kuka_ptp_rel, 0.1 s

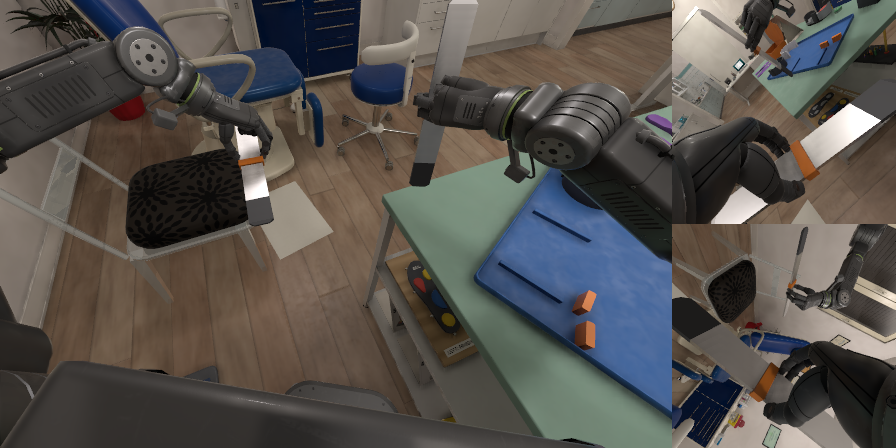R joints 61 52 -51 121 56 -40 -54, 573 -101 295, 95 9 -30, -10 100 0, 35, tips 14 15 104, 20 62 105, 5 62 105, -9 36 47, -18 35 43. L joints 93 64 -87 101 111 -63 -33, 514 230 198, 1 -1 -100, -42 91 -1, 35, tips 13 -13 105, 20 -60 105, 6 -60 106, -8 -36 47, -18 -35 43. Torso joints 718. Base. Head 8 54. Camera 127 10 538, 58 8 -81, 14 -99 0

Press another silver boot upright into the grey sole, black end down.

R: PTP_REL {A1 0.83, A2 -2.02, A3 -0.72, A4 -1.43, A5 -0.28, A6 3.17, A7 -2.94}
R: GRIP(19.9)
L: GRIP(20.0)
